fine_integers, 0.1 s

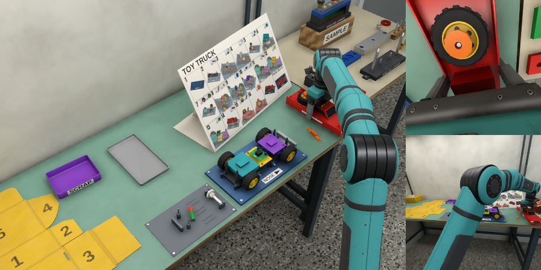R 805 -459 25, -3 0 -100, 21 -98 -1, 85. Camera -89 504 1098, 64 -33 -70, -47 -88 -1
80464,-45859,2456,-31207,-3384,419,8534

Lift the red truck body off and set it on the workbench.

80431,-45869,1639,-31234,-3384,394,7000
